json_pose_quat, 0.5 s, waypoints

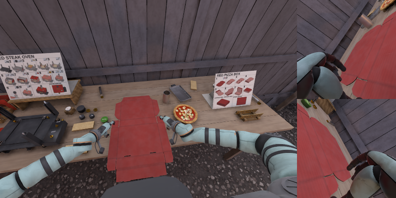R 464 -169 71, 42 5 -91, 79 47 39, 40, tips 13 3 100, 13 74 100, 5 37 63. L 465 169 72, 39 -15 -91, -76 51 -41, 40, tips 13 -3 100, 13 -74 99, 5 -37 63. Base. Head -8 44. Camera 82 -11 696, 70 -10 -71, -14 -99 0
{"right": {"position": [0.464, -0.169, 0.071], "rotation": [0.172, 0.495, 0.841, 0.131], "gripper": 0.040, "thumb": [0.013, 0.003, 0.100], "index": [0.013, 0.074, 0.100], "middle": [0.005, 0.037, 0.063]}, "left": {"position": [0.465, 0.169, 0.072], "rotation": [0.139, -0.468, 0.858, -0.160], "gripper": 0.040, "thumb": [0.013, -0.003, 0.100], "index": [0.013, -0.074, 0.099], "middle": [0.005, -0.037, 0.063]}, "base": [0.000, 0.000, 0.000], "head": [-0.138, 0.769]}

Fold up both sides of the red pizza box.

{"right": {"position": [0.381, -0.175, 0.056], "rotation": [0.077, 0.321, 0.936, 0.124], "gripper": 0.038, "thumb": [0.013, 0.003, 0.098], "index": [0.013, 0.075, 0.098], "middle": [0.005, 0.036, 0.063]}, "left": {"position": [0.385, 0.177, 0.056], "rotation": [0.062, -0.301, 0.942, -0.136], "gripper": 0.041, "thumb": [0.013, -0.003, 0.098], "index": [0.013, -0.075, 0.099], "middle": [0.005, -0.036, 0.062]}}
